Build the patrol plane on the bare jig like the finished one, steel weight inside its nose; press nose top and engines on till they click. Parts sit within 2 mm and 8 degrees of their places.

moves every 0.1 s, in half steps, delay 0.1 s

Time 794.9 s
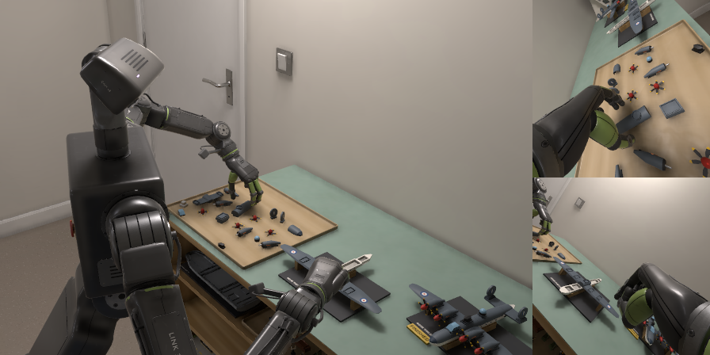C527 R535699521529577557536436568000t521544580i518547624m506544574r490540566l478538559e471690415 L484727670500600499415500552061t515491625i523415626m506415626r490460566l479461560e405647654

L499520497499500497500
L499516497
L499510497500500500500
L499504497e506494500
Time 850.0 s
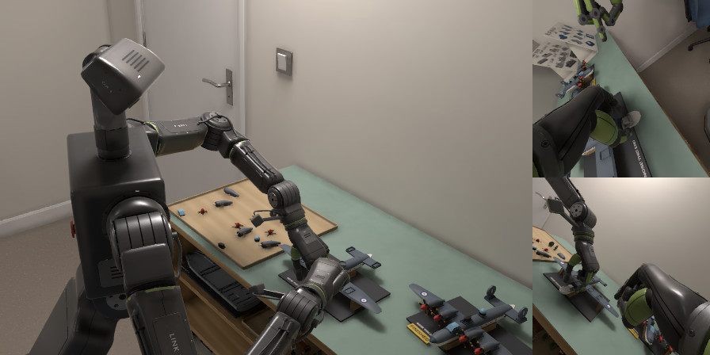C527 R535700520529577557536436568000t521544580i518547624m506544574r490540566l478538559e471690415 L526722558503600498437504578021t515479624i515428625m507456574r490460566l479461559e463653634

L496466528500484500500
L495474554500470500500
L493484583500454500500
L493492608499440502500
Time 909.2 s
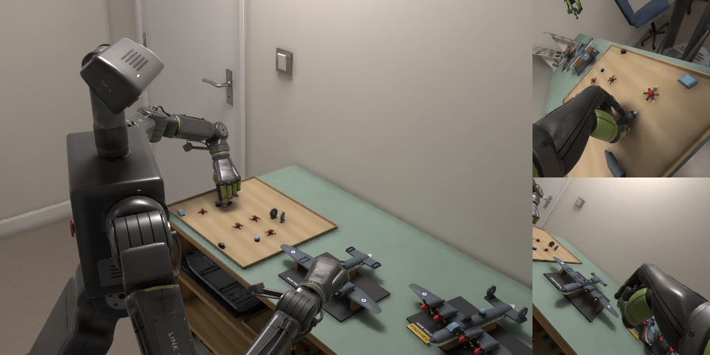C527 R535699521529577557536436568000t521544580i518548624m506544574r490540566l478538559e471690415 L467733677501600496463504593008t516469624i515436626m507456574r490460566l479461559e416657652

Lt499497500i500504500
Lt499499500
Lt501497499i501504499
Lt501493498i501507498m500500497r500500497l500500497
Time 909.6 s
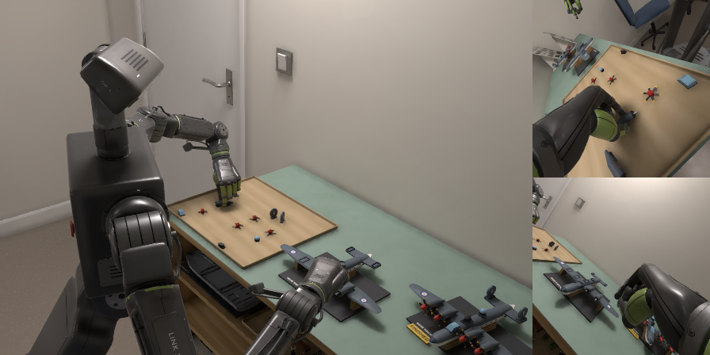C527 R535699521529577557536436568000t521544580i518548624m506544574r490540566l478538559e471690415 L467733677501600496463504593005t515467625i515439626m507456574r490460566l479461559e416656652

hold
Lt501492498i501508498m500500497r500500497
Lm500500497r500500497l501500498
Lm500500497l501499498
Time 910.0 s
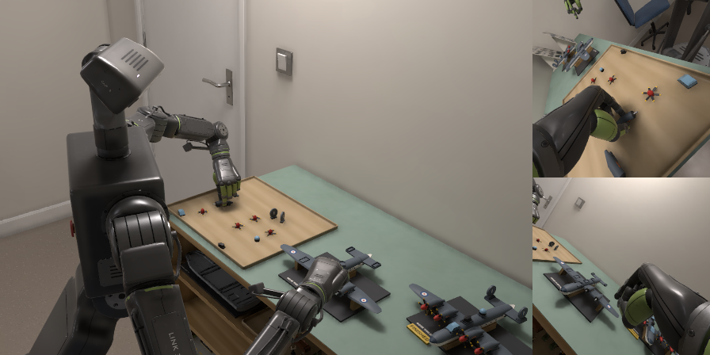C527 R535699521529577557536436568000t521544580i518548624m506544574r490540566l478538559e471690415 L467733677501600496463504593004t515467624i515440626m507456571r490460563l479461557e416657652

Lm500500497r500500497l500499498
Lm500500497l500500498
L501494498
L499486497m500500497r499499498l500499498
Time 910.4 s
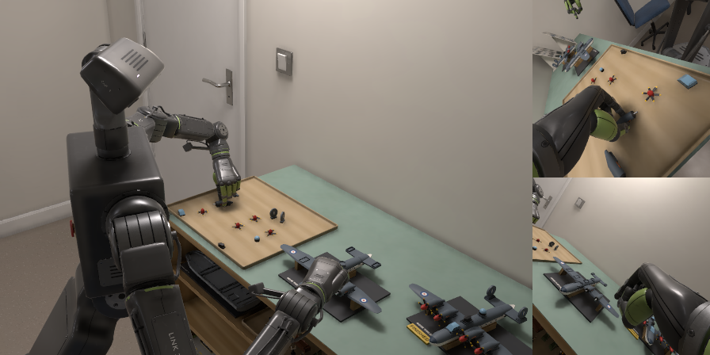C527 R535699521529577557536436568000t521544580i518548624m506544574r490540566l478538559e471690415 L467733677501600496463504593004t515467624i516440626m507456567r491460560l479460554e416657652

L499472496
L503454492
L511442481r500498499
L520434463498498499500
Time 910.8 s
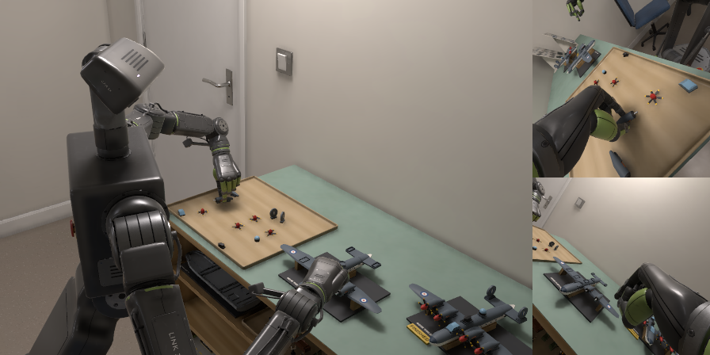C527 R535699521529577557536436568000t521544580i518548624m506544574r490540566l478538559e471690415 L467728677501600497463503593004t515467624i516440626m507456565r490459558l479459552e414654653

L535438438498494499500
L550450416500492500500
L559466402501492498500e486478503
L564482394499492497500e502492501
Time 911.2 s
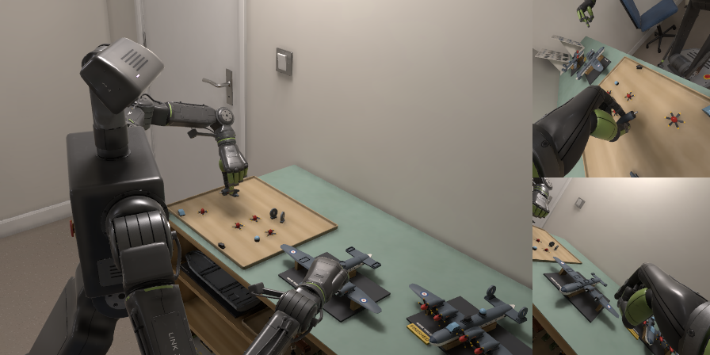C527 R535699521529577557535436568000t521544580i518548624m506544574r490540566l478538559e471690415 L474715665501600497460503592004t515467624i516440626m507456565r490457557l479459552e407648654

L566492390498490499500e515504501
L566500390500490500500e525508501
L568500390501490498500e530508500
L566496390501490498500
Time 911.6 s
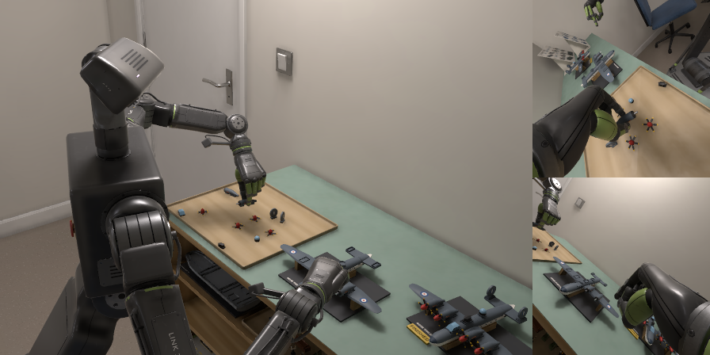C527 R535700521529577557536436568000t521544580i518548624m506544574r490540566l478538559e471690415 L490714639501600497454503589004t515467624i516440626m507456565r490457557l479459552e411648654

L566496390500492500500
L565496392498492499500
L565498392499490497500
L565498392501490498500e571510487
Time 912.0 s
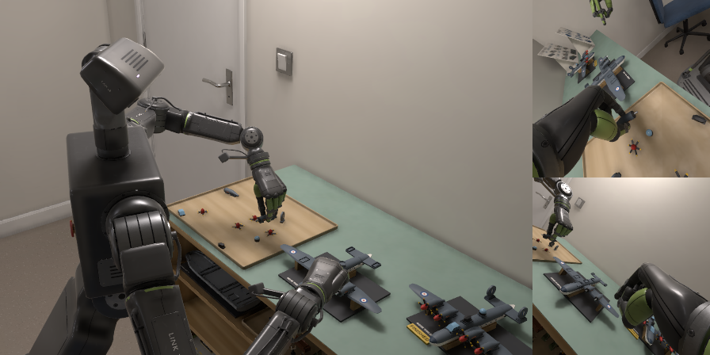C527 R535699521529577557536436568000t521544580i518548624m506544574r490540566l478538559e471690415 L505713616501600497448503585004t515467624i516440626m507456565r490457557l479459552e423652653

L566498390501490498500e583504481
L565496392500490500500
L562498395500492500500
L560498400501492498500
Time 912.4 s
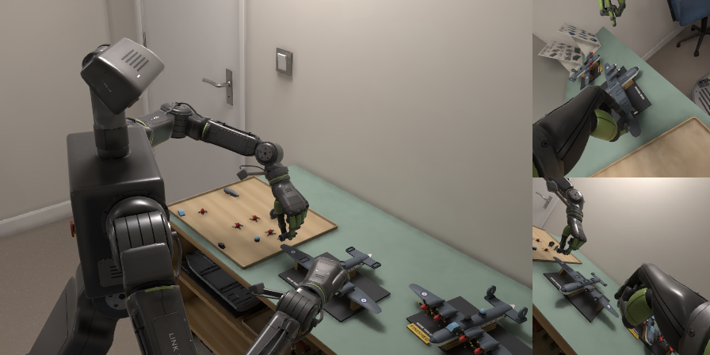C527 R535700521529577557536436568000t521544580i518548624m506544574r490540566l478538559e471690415 L519713593501600497442503581004t515467624i516440626m507456565r490457557l479459552e442653647

L553500413501492498500
L540504431501494498500
L525510456501496498500
L510516478
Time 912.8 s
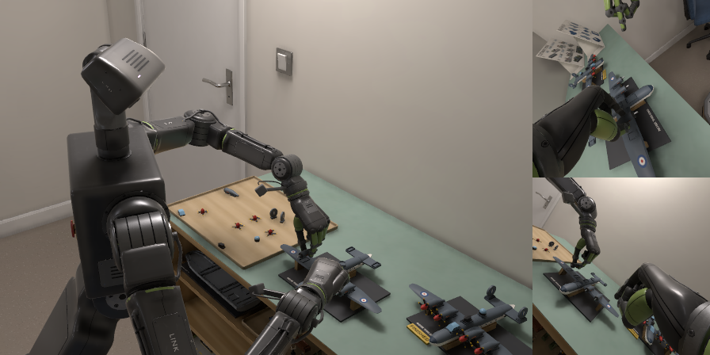C527 R535700520529577557536436568000t521544580i518548624m506544574r490540566l478538559e471690415 L529714575502600498438503579004t515467624i516440626m507456565r490457557l479459552e455656640

L503518492498498499500
L498514499e503502497
L497508501
hold
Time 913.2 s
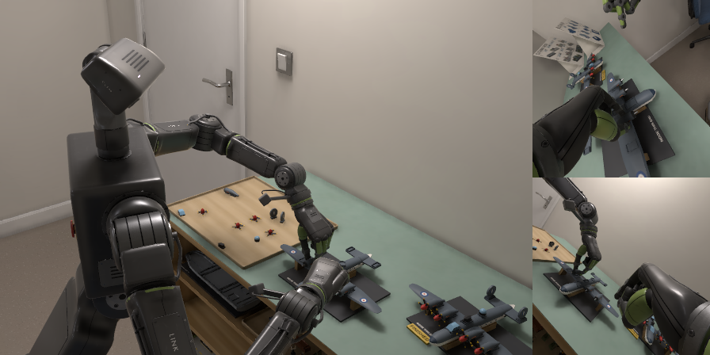C527 R535699520529577557536436568000t521544580i518548624m506544574r490540566l478538559e471690415 L530718573502600498437503578004t515467624i516440626m507456565r490457557l479459552e456656639

hold
hold
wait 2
L497498503
hold
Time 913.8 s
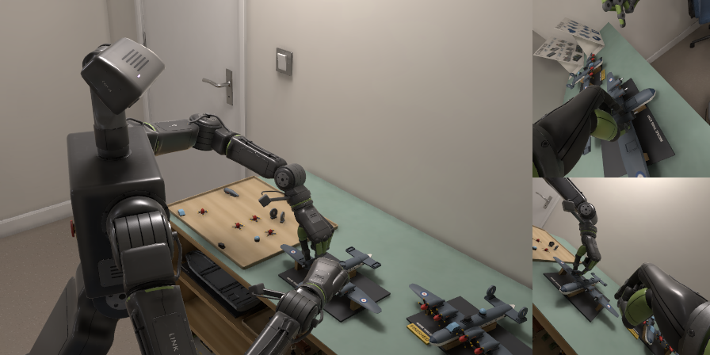C527 R535700520529577557536436568000t521544580i518548624m506544574r490540566l478538559e471690415 L530718573502600498437503578004t515467624i516440626m507456565r490457557l479459552e456656639

L497498503
hold
hold
hold
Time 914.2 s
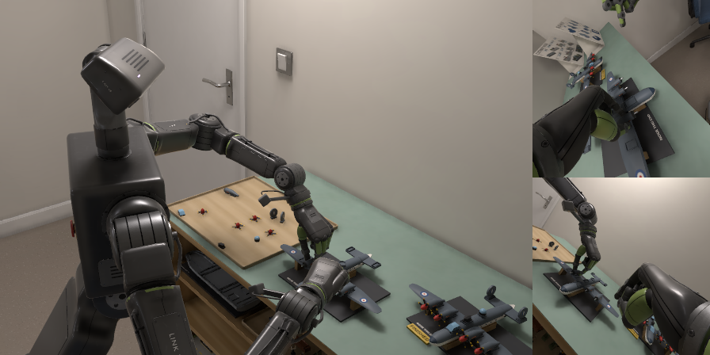C527 R535700520529577557536436568000t521544580i518548624m506544574r490540566l478538559e471690415 L530718574502600498437503578004t515467624i516440626m507456565r490457557l479459552e455657639

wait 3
L498502499
L501504498
L501506498497500501500
L500506500
L498508499
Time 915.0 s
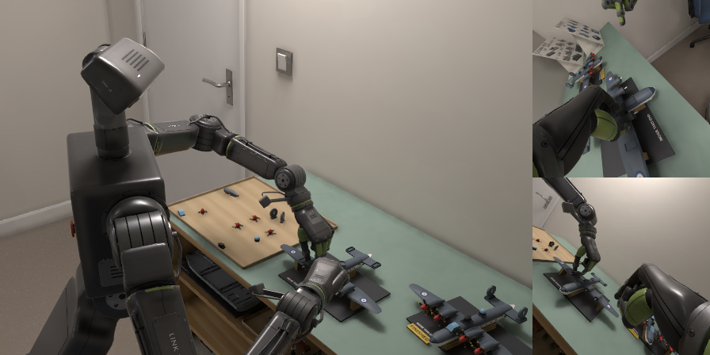C527 R535700520529577557536436568000t521544580i518548624m506544574r490540566l478538559e471690415 L530720574502600497437504578004t515467624i516440626m507456565r490457557l479459552e456658639

L498506499
L498504499
hold
hold
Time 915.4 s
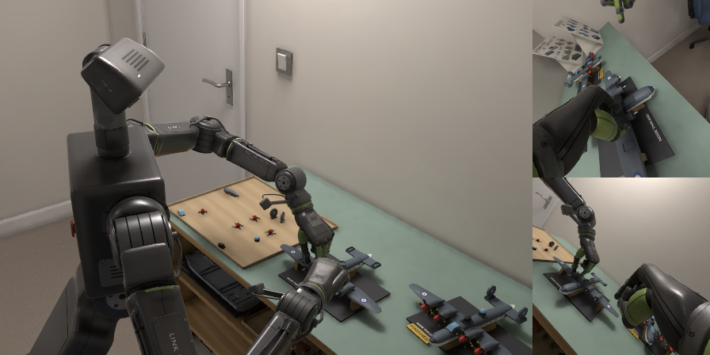C527 R535700520529577557536436568000t521544580i518548624m506544574r490540566l478538559e471690415 L531721574502600496437504578004t515467624i516440626m507456565r490457557l479459552e456658638

L497498501
hold
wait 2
Lt501496499i500504499
Lt500501500i500501500
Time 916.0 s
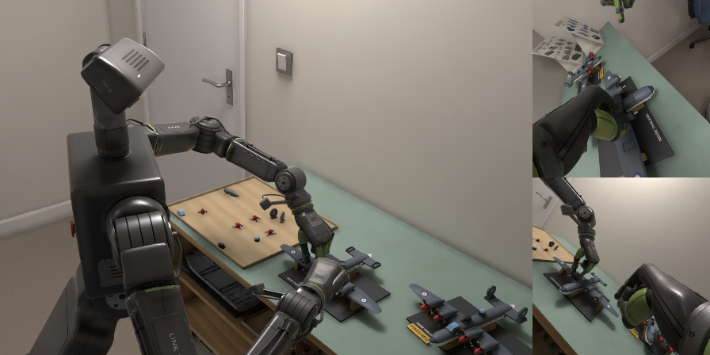C527 R535700520529577557536436568000t521544580i518548624m506544574r490540566l478538559e471690415 L531721574502600496437504578004t515467624i516440626m507456565r490457557l479459552e456658638

L497496501t500502500i500498500
L497492501t500504500i500496500
L504484506t500504500i499495500
L511476510t500502500m500500502r500501501l500500501
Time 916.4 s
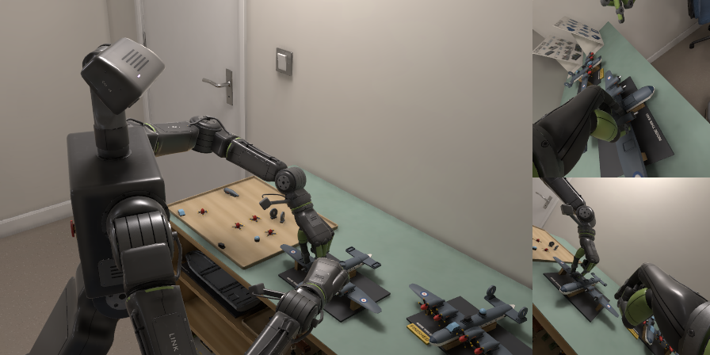C527 R535700520529577557536436568000t521544580i518548624m506544574r490540566l478538559e471690415 L531720574502600496437504578009t515470624i515437626m507456564r490457557l479459552e456658639

L514480514t500501500r500502504l500500503
L515488512i500500499m500503504r500501504
L508494507m499501506l500500503
Lr500500502l501502503
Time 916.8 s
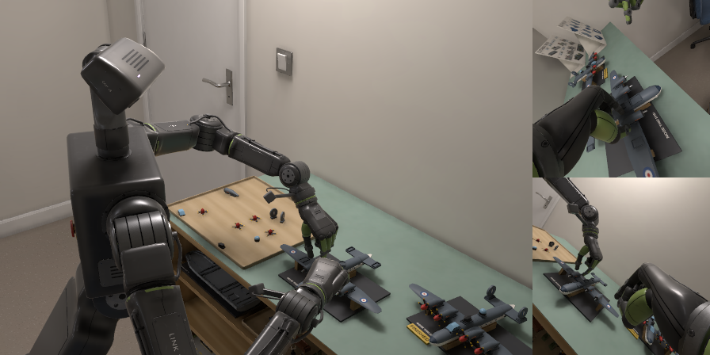C527 R535700520529577557536436568000t521544580i518548624m506544574r490540566l478538559e471690415 L534717576502600496437504578011t515471624i515434626m507457567r490459561l478459555e456657638

L497498501m500499504r500500502l501502503
Lr500500502l501501503
Lt500495500i501504500m500499503r500501504
Lr500501503
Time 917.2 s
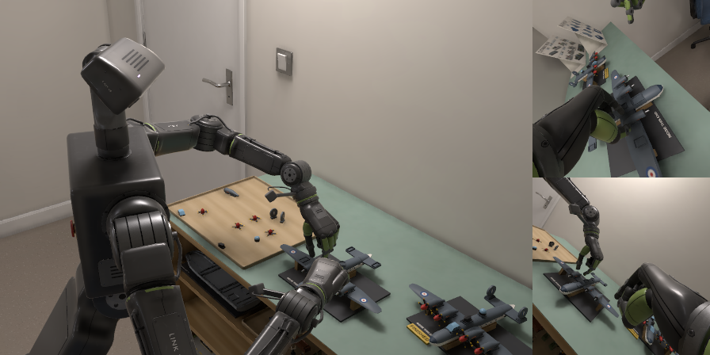C527 R535699520529577557536436568000t521544580i518548624m506544574r490540566l478538559e471690415 L534717577502600496437504578011t515471624i515434625m507457573r490459564l479461559e457657638

Lt500495500i500504500l500500501
Lt500496500i500504500
Lt500496500i500504500
Lt500496500i501504500
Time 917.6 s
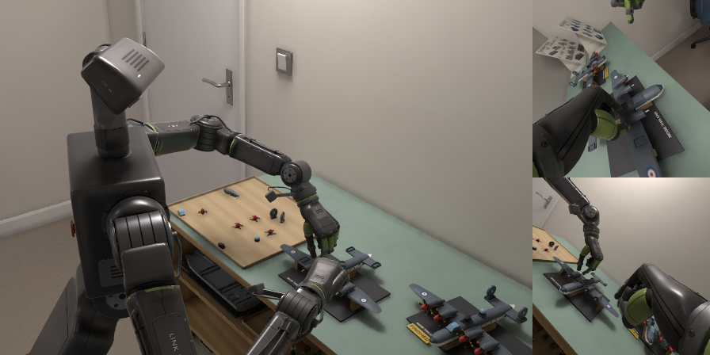C527 R535700520529577557536436568000t521544580i518548624m506544574r490540566l478538559e471690415 L534717577502600496437504578002t515465624i516440625m506456574r490460566l479461560e457657638

Lt500496500i501504500
Lt499496500i500504500
Lt500495500i500504500
Lt500496500i500505500
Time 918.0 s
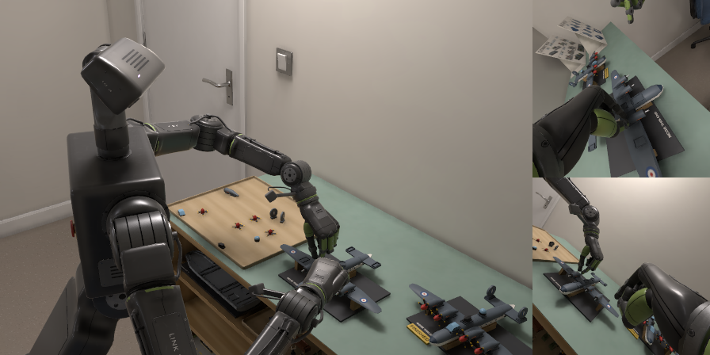C527 R535700520529577557536436568000t521544580i518548624m506544574r490540566l478538559e471690415 L534717577502600496437504578000t515460625i516444626m506456574r490460566l479461560e457657638

Lt500499500
Lt501488496i502511496m500500499r500500499l500500499
Lt503474489i505525488m500500497r500500497l500500497
Lt504469485i506528484l501500497
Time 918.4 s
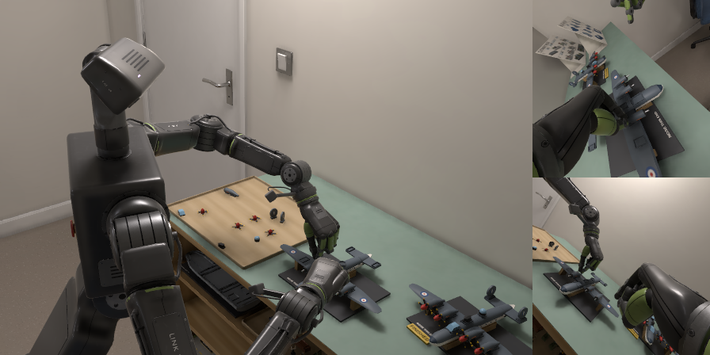C527 R535700520529577557536436568000t521544580i518548624m506544574r490540566l478538559e471690415 L534717577502600496437504578000t515457624i517448625m506456573r490460565l479461559e457657638

Lt503478491i504520491m500500497r500500497l501499497
Lt502488495i502510496m500500497r500500497l501499498
L492500504t502497498i501501499m500500497r500500497l500500498
L488500504t501498498m500500497r500500497l500500498
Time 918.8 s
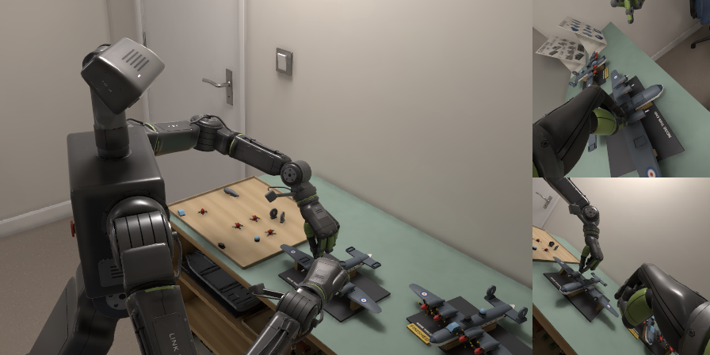C527 R535700520529577557536436568000t521544580i518548624m506544574r490540566l478538559e471690415 L534717577502600496437504578000t514457624i517447626m506456569r490460561l479460555e456657638

L490500505i501502499m500500497r500499498l500500498
L495500502l500499499
L497502501r499498500
L498504499m500500501l500500501
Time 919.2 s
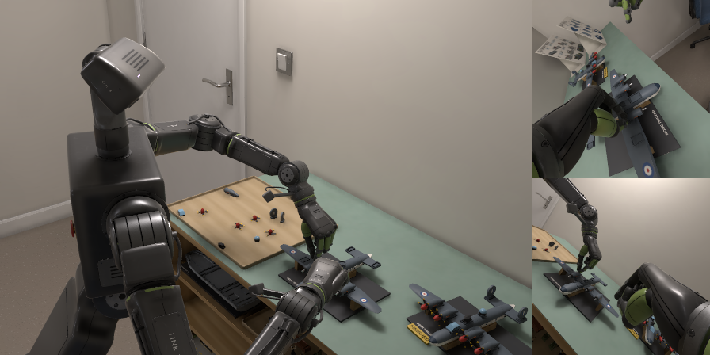C527 R535699520529577557536436568000t521544580i518548624m506544574r490540566l478538559e471690415 L533718577502600496437504578000t514458623i518446625m506456566r490459559l479459554e455657639

L497512501
L495522502r500500501
L493530502
L492536504
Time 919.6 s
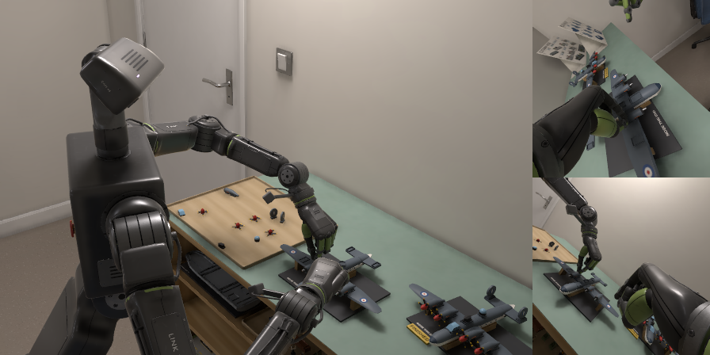C527 R535699520530577557535436568000t521544580i518548624m506544574r490540566l478538559e471690415 L533718577503600495437506578000t514459624i518449625m506456568r490459560l478460555e455658639

L492538505
L489534507
L490524505t501496498i500498501
L492512505
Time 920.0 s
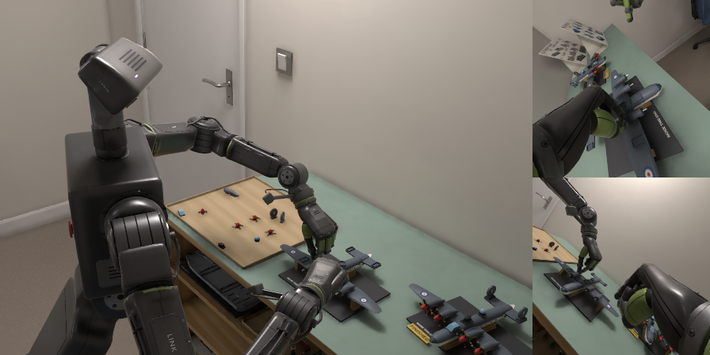C527 R535699520530577557535436568000t521544580i518548624m506544574r490540566l478538559e471690415 L533718577503600495437506578000t514460624i518449624m506456568r490459560l478460555e455659639

L492500504
L493490502e501488503
L494488498e501488503
Le502492501
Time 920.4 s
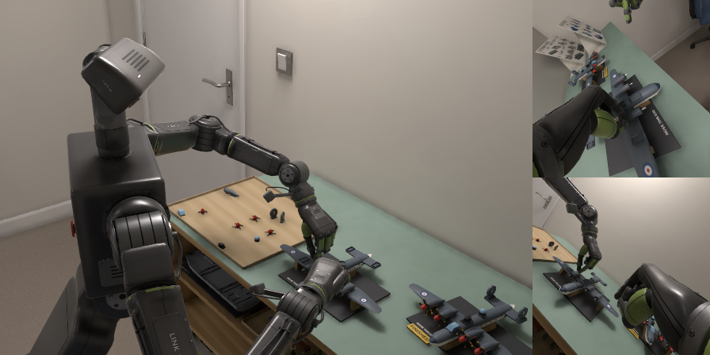C527 R535700521529577557536436568000t521544580i518548624m506544574r490540566l478538559e471690415 L533717577502600496437504578000t514459623i518447625m506456568r490459560l478460555e455657639

hold
Lt500503501i499500501m500500507r500501506l501501505
hold
Lm500500505
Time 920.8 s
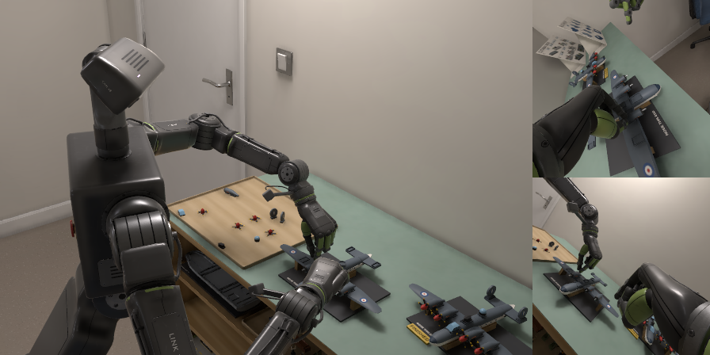C527 R535700520529577557536436568000t521544580i518548624m506544574r490540566l478538559e471690415 L533717577502600496437504578000t514460623i517446626m506456573r490460565l479461558e455656639

Lt500500501
Li500501499
Lt500502500i500502499
Lt502487494i503516493m500500499r500500498l500500499
Lt504471486i506527485m500500497r500500497l500500497
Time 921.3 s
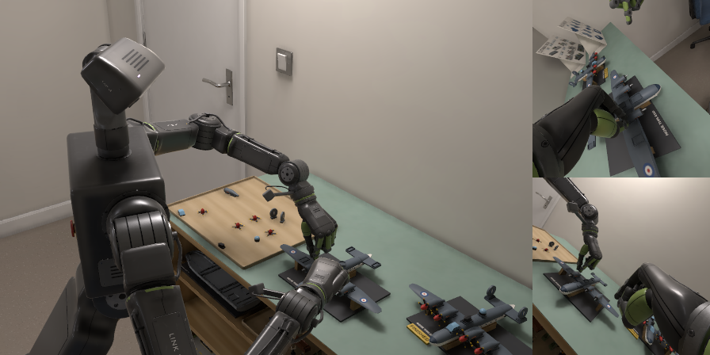C527 R535699520529577557536436568000t521544580i518548624m506544574r490540566l478538559e471690415 L533717577502600496437504578000t514462624i518451625m506456574r490460566l479461560e455656639

L497496501t504473488i503523487r500500498l501500498
L497492501t503484493i499512493m500500499l501500499
L500488500t505505499i500492500m500500501r500500501l500500501
L498486499t506521503i498473504m500500503r500500502l500500502
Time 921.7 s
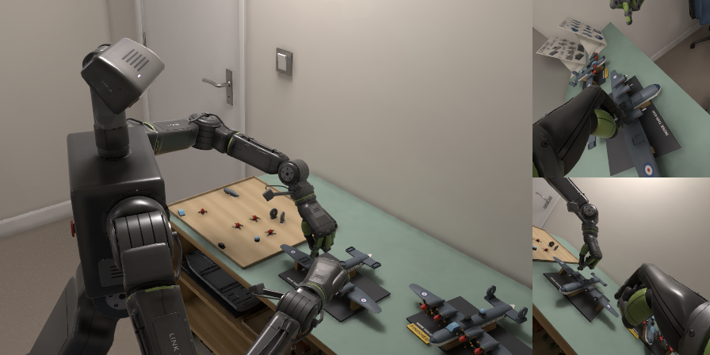C527 R535700520529577557536436568000t521544580i518548624m506544574r490540566l478538559e471690415 L533716577502600496437504578000t508455621i518458622m506456572r490460564l479461557e455656639

L498486499t505521503i498472504
L497482501t504517503
L497480503t501506501i499493501
L494486511500496500500
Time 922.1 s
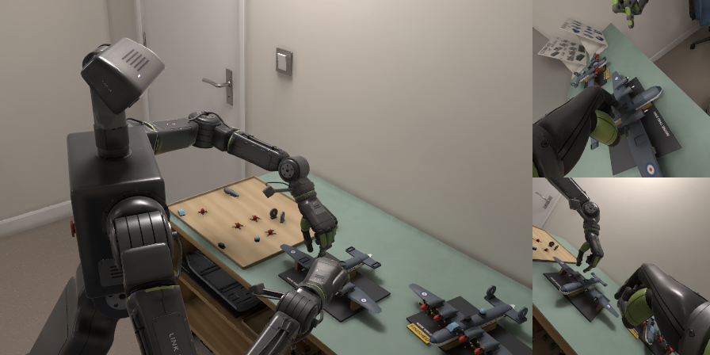C527 R535700520529577557536436568000t521544580i518548624m506544574r490540566l478538559e471690415 L533714577502600497437504578016t513475623i517431626m506456574r490460566l479461559e455655640

L485494524499488502500i500501500
L472498547497478501500t501499500i500502499
L461498571497470503500i499502499
L450498590497462503500
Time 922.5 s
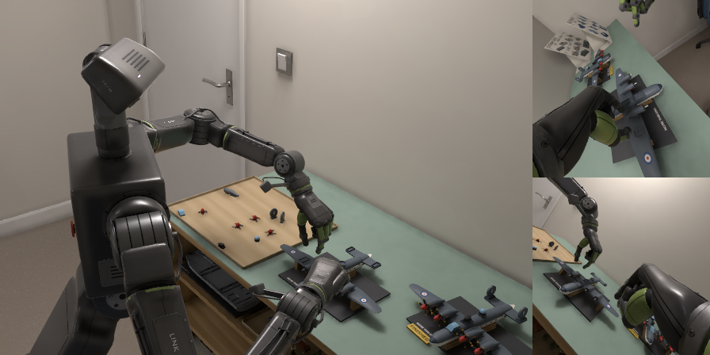C527 R535700520529577557536436568000t521544580i518548624m506544574r490540566l478538559e471690415 L529712585501600496429504570017t514476624i516431626m506456574r490460566l479461559e446653645

L443498605495456502500i499500500e402482541
L440498612494452504500e398478535
L440498612494450504500e401478526
L439498610492450504500
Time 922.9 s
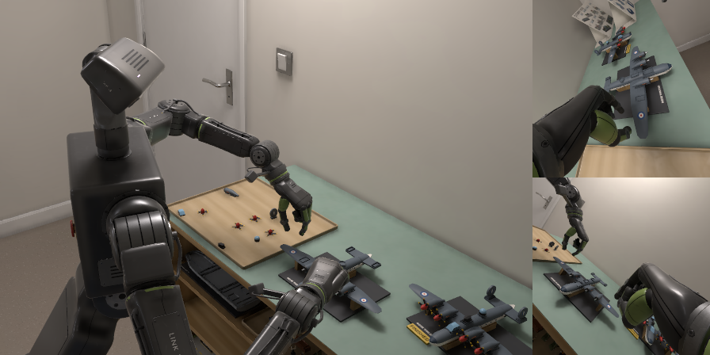C527 R535699521529577557535436568000t521544580i518548624m506544574r490540566l478538559e471690415 L519712605501600493412504547017t515475624i515431625m506456574r490460566l479461559e430650652

L438498612493452502500t500499500
L440498612495452502500
L440498612495452502500
L439498610494452500500
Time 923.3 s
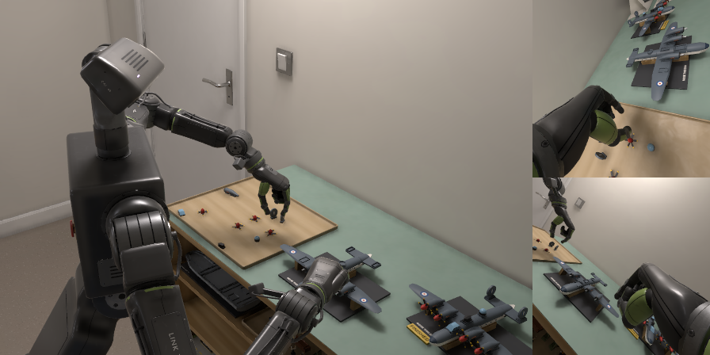C527 R535699521529577557535436568000t521544580i518548624m506544574r490540566l478538559e471690415 L506712629502599488401504512016t515475624i515431625m506456574r490460566l479461559e409646654

L439498610494452500500
L439498610494452500500
L439498610494450498500
L439500610494450498500
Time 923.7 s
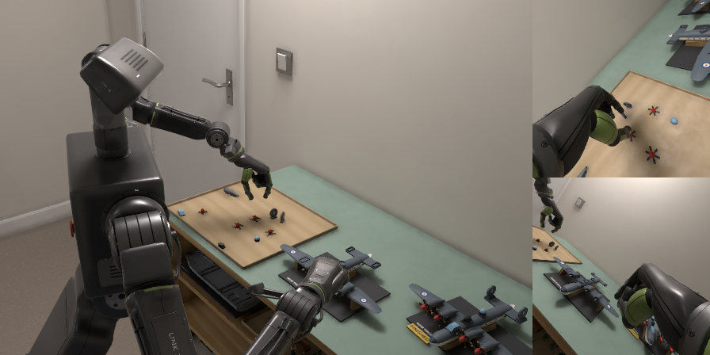C527 R535699521529577557536436568000t521544580i518548624m506544574r490540566l478538559e471690415 L494712653507598484403503476016t515475624i515431625m506456574r490460566l479461559e394642652

L439500610494452498500
L439508610494452498500
L439520608497452497500
L445534597497456497500
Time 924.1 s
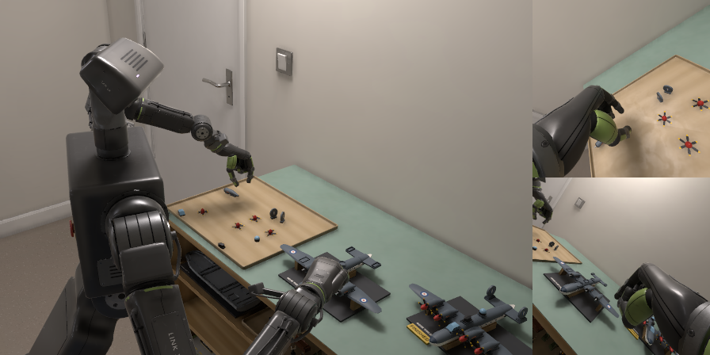C527 R535699521530577557535436568000t521544580i518548624m506544574r490540566l478538559e471690415 L480714680516597483421503438016t515475624i515431625m506456574r490460566l479461559e386638650

L453542581499464497500
L466542558499474497500
L478538537501482498500
L491526518
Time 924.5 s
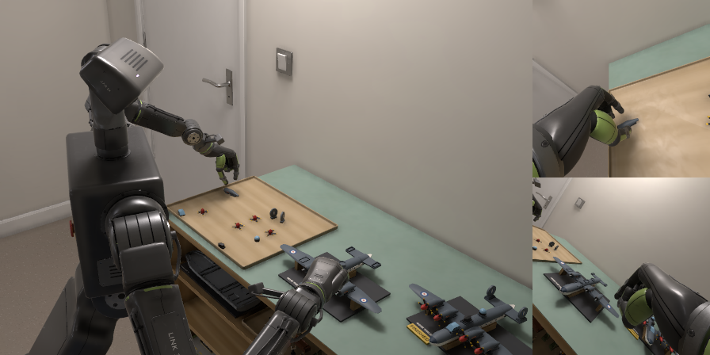C527 R535699521530577557535436568000t521544580i518548624m506544574r490540566l478538559e471690415 L471723696522597486439502421016t515475624i515431625m506456574r490460566l479461559e388640651

L496516505
L498504499500500500500
hold
hold
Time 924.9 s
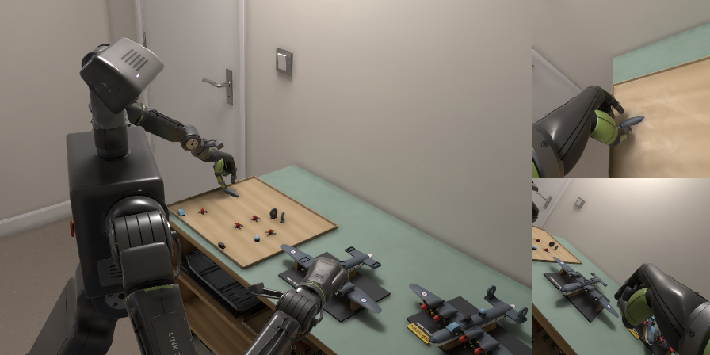C527 R535699521529577557536436568000t521544580i518548624m506544574r490540566l478538559e471690415 L471726698522596486440503420016t515475624i515431625m506456574r490460566l479461559e389641651

hold
hold
L501496496
L504496495
hold
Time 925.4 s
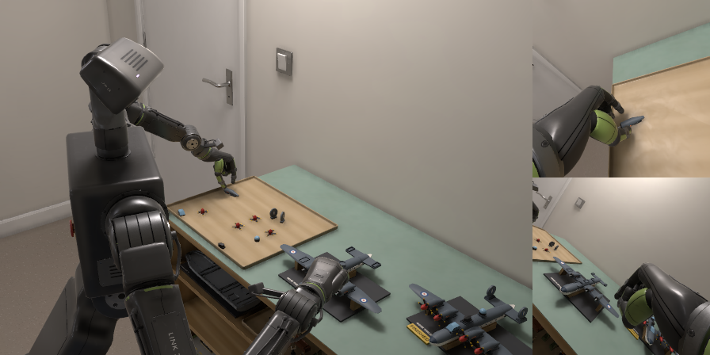C527 R535699521529577557535436568000t521544580i518548624m506544574r490540566l478538559e471690415 L471726698522597486440503420016t515475624i515431625m506456574r490460566l479461559e389641651

hold
hold
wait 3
L499500496
L499504496
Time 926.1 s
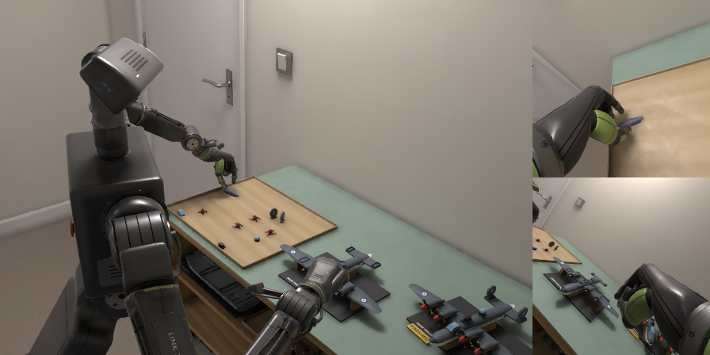C527 R535699521530577557535436568000t521544580i518548624m506544574r490540566l478538559e471690415 L471726697522596486440503420016t515475624i515431625m506456574r490460566l479461559e390641651

L500512494500498500500
L501518492
L503522492501500498500
L504520495
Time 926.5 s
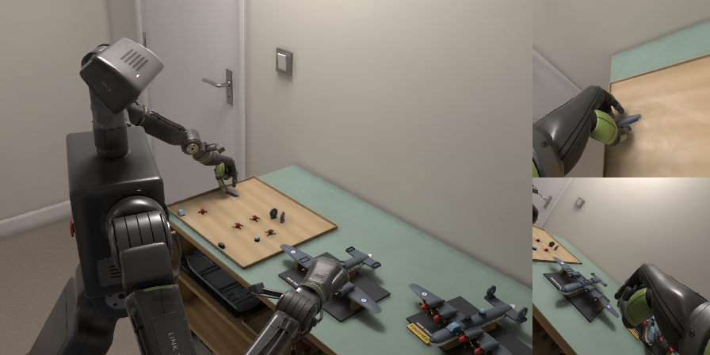C527 R535699521530577557535436568000t521544580i518548624m506544574r490540566l478538559e471690415 L472731696523596487441503419016t515475624i515431625m506456574r490460566l479461559e391642652

L503514497500500500500
L501506496
L499502497
hold
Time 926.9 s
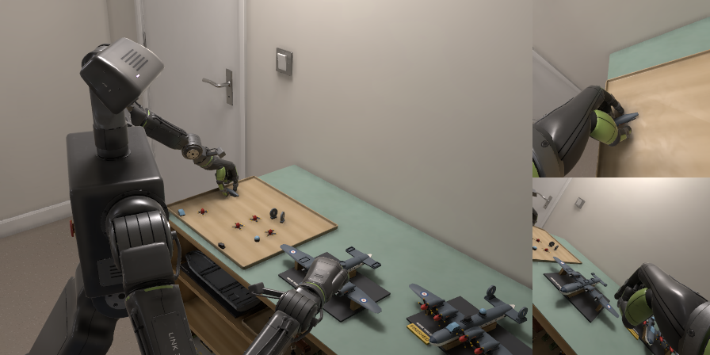C527 R535699521529577557535436568000t521544580i518548624m506544574r490540566l478538559e471690415 L472733696523596486441503419016t515475624i515431625m506456574r490460566l479461559e393643652

hold
L501496498
Lt500497500i500504500
hold
Li500504500
Lt500497500i500504500
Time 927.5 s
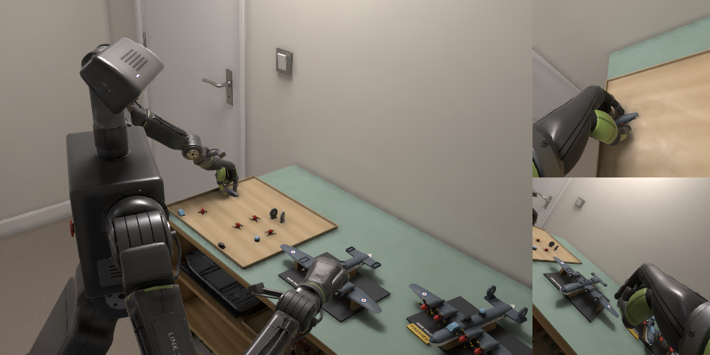C527 R535699521530577557536436568000t521544580i518548624m506544574r490540566l478538559e471690415 L472733696523596486441503419013t515473624i515434625m506456574r490460566l479461559e393643652

Li500504500
Lt500497500i500505500
Li500505500
Lt500497500i501505500
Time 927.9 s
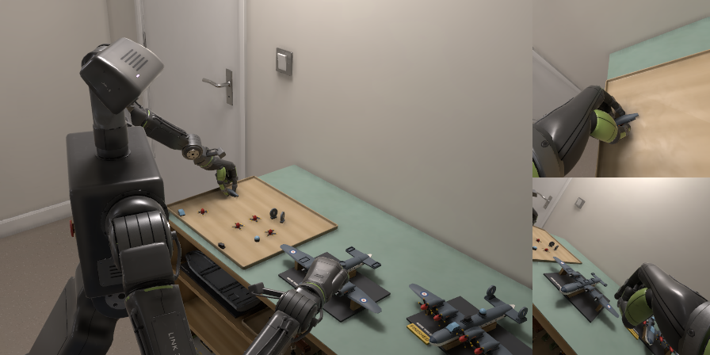C527 R535699521530577557535436568000t521544580i518548624m506544574r490540566l478538559e471690415 L472733696523596486441503419007t515469624i515439626m506456574r490460566l479461559e393643652

Lt500500501i500501500
Lt501497499i501505498m500500499
Lt501494498i501508497m500500497r500500497l500500497
Li501507498
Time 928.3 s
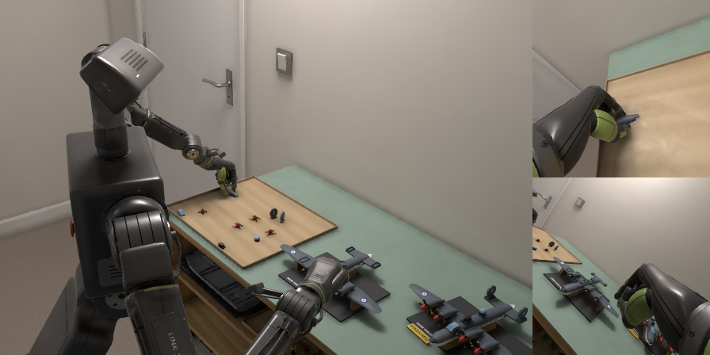C527 R535699521530577557535436568000t521544580i518548624m506544574r490540566l478538559e471690415 L472733696523596486441503419006t515469624i516441626m506456574r490460566l479461559e393643652

Lt500492498m500500497r500500497
Lm500500497r500500497l501499498
Lm500500497l501499498
L499496497i501507498m500500497r500500497l500499498
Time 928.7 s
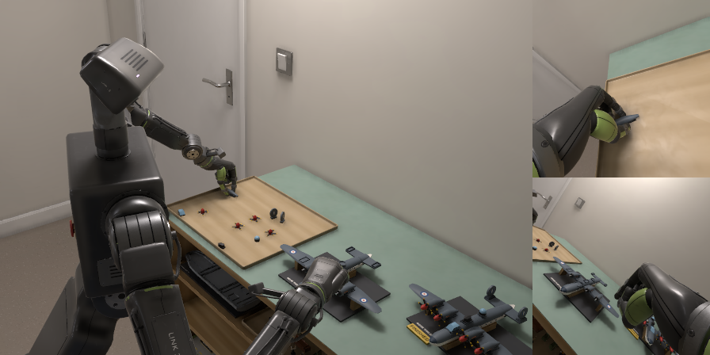C527 R535699521530577557535436568000t521544580i518548624m506544574r490540566l478538559e471690415 L472733696523596486441503419005t515469624i516442626m506456570r490460562l479460556e393643652

L499490497
L499480497m500500497r500499498l500500498
L501462496500502500500
L503446492500506500500
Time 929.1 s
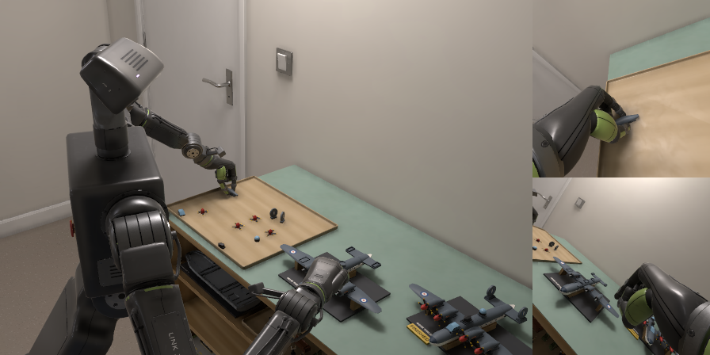C527 R535699521529577557536436568000t521544580i518548624m506544574r490540566l478538559e471690415 L472731696523596486441503419005t515469624i516442626m507456567r490459559l478459553e391642652

L506436483500518500500t501493499m500500498r500499499l500499499
L510436474500532500500
L517448466500544500500
L521464461500552500500
